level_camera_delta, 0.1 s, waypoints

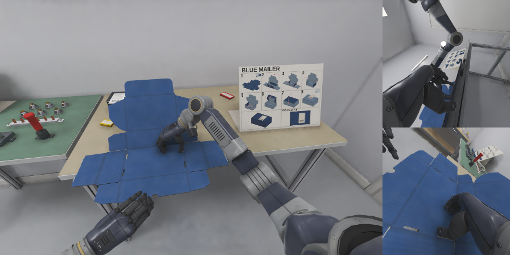R -80 484 458, 0 100 1, -100 0 2, 50, tips 15 14 124, 21 79 125, 4 78 125, -13 80 121, -27 82 109. L -153 489 224, 24 45 86, -80 60 -9, 60, tips 15 -9 124, 21 -84 125, 4 -84 125, -13 -84 122, -27 -87 110. Base. Camera 1361, 0 62 78, 100 0 0

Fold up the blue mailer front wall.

R501508500499500499499t500500500i500500500m500502501r500499500 L499501501498500500501t500501500i500500500m500501500r500500500l499500500 B499500500
